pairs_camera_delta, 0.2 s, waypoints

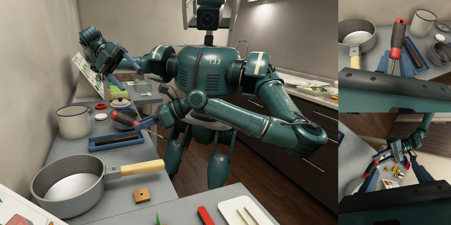R -135 -118 624, 68 72 -14, 65 -69 -32, 80. L -98 43 616, -90 38 22, 9 -33 94, 25. Base. Camera 1280, 3 -91 -40

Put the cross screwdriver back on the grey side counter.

R: position x=+7 y=-52 z=+38 rotation rx=-1.9 ry=+2.1 rz=+0.0 | L: position x=-39 y=+18 z=+35 rotation rx=+5.4 ry=-8.7 rz=-18.2 grip=-25
